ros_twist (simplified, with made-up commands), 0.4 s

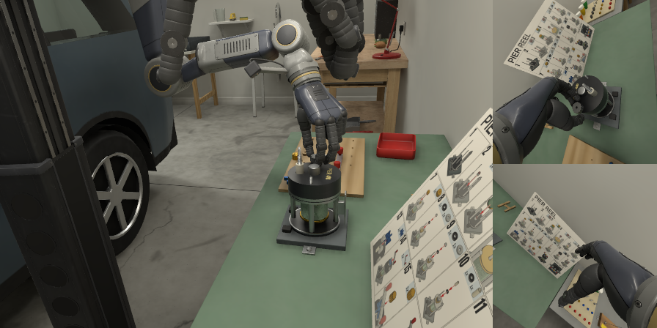R 368 -393 1248, 0 0 -100, 100 0 0, 96, tips 15 -12 123, 21 106 124, 4 106 125, -13 107 122, -28 104 102. L 449 17 996, 0 0 -100, -46 89 0, 29, tips 15 -25 125, 24 -68 126, 7 -69 125, -10 -40 66, -22 -39 59. Base. Camera 389 -649 1288, -11 90 -42, 99 8 -8

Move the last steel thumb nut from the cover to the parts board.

right_twist: {linear: {x: 0.001, y: 0.000, z: 0.000}, angular: {x: 0.00, y: 0.00, z: 0.00}}
right_gripper: {position: 0.096}
right_thumb: {thumb_x: 0.000, thumb_y: 0.000, thumb_z: 0.000}
right_index: {index_x: 0.000, index_y: 0.000, index_z: 0.000}
right_middle: {middle_x: 0.000, middle_y: 0.000, middle_z: 0.000}
right_ring: {ring_x: 0.000, ring_y: 0.000, ring_z: 0.000}
right_little: {little_x: 0.000, little_y: 0.000, little_z: 0.000}
left_twist: {linear: {x: 0.001, y: 0.000, z: 0.000}, angular: {x: 0.00, y: 0.00, z: 0.00}}
left_gripper: {position: 0.015}
left_thumb: {thumb_x: 0.000, thumb_y: -0.015, thumb_z: 0.000}
left_index: {index_x: 0.000, index_y: 0.024, index_z: 0.000}
left_middle: {middle_x: 0.000, middle_y: 0.020, middle_z: -0.001}
left_ring: {ring_x: 0.000, ring_y: 0.000, ring_z: 0.000}
left_little: {little_x: 0.000, little_y: 0.000, little_z: 0.000}
cmd_vel: {linear: {x: 0.000, y: 0.000}, angular: {z: 0.000}}
